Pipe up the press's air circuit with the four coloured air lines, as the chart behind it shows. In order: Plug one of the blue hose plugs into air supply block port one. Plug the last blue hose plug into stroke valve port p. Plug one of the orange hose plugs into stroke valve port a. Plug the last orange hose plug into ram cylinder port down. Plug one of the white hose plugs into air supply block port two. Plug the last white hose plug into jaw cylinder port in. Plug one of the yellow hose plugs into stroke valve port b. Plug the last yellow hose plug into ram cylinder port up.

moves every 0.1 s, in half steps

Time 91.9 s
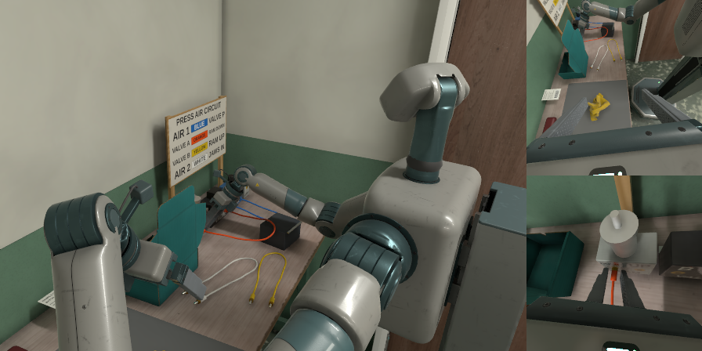C523 R454697589442581493536534587029e569667564 L464615405520576561595500469128e480624312

R515476502
R530454500
R545428497501496501500
R556416490503488500500
R558410478507476502500e527482530
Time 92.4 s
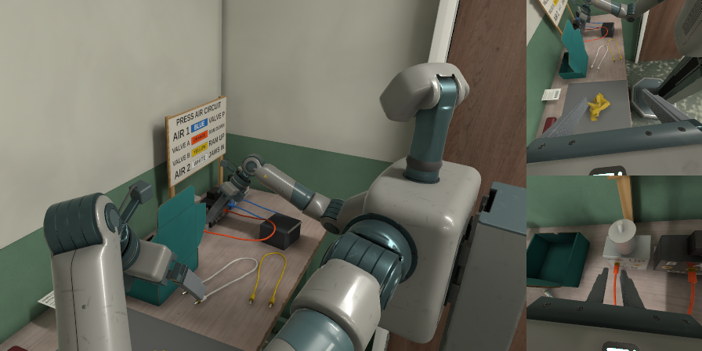C523 R460687589442581492534533588029e574665568 L464615405520576561595500469128e480624312

R556412463510464502500
R550422445511458503500
R543434429511454503500
R536452411512452505500
R528466400511452506500
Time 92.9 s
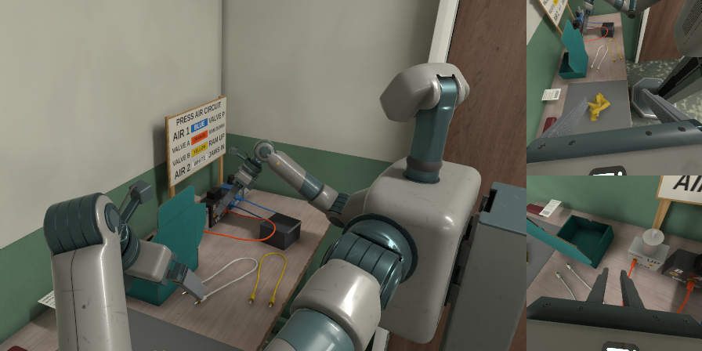C523 R471670575443580482502524597029e579662573 L464615405520576561595500469128e480624312

R521484392511452506500e499512490
R516496389510452508500
R512506387511452509500
R510514389509454510500
R510520389509454510500
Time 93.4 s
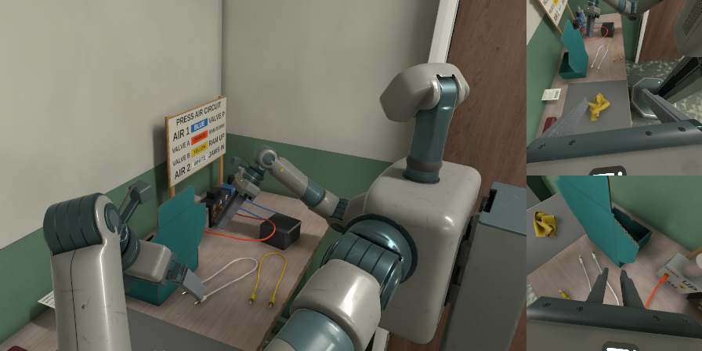C523 R474671551447579469468515594029e579665571 L464615405520576561595500469128e480624312

R510526391507454510500
R510534394507454510500e495530470
R508542398505454512500e496534466
R506550405506454513500
R504556418504456513500
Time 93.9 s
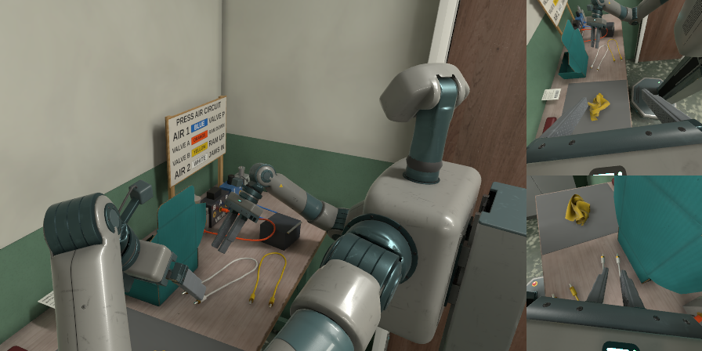C523 R475678531452577458440506580029e579672565 L464615405520576561595500469128e480623312

R504558432502460511500
R501558450501466510500
R500550467502476509500
R500538482501484507500
R501524489
